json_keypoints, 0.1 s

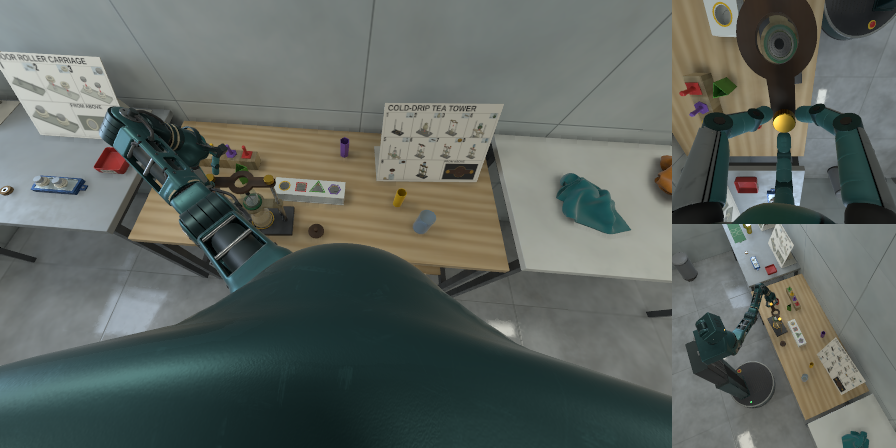R 499 392 293, 0 0 -100, -85 52 0, 32, tips 0 -24 152, 21 12 151, -21 12 152. Base. Camera 91 4 883, 43 2 -90, 6 -100 0
{"arm": {"points": [499.4, 392.4, 413.0, 521.2, 378.5, 292.9, 476.9, 405.7, 293.0], "thumb": [0.0, -24.2, 151.6], "index": [21.0, 12.1, 151.3], "middle": [-21.1, 12.2, 152.3]}, "base": [0.0, 0.0, 0.000]}

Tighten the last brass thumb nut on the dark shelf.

{"arm": {"points": [498.6, 391.7, 412.7, 526.3, 388.4, 292.7, 470.6, 394.1, 292.7], "thumb": [0.0, -26.2, 152.6], "index": [22.1, 12.8, 151.8], "middle": [-23.1, 13.6, 152.2]}}
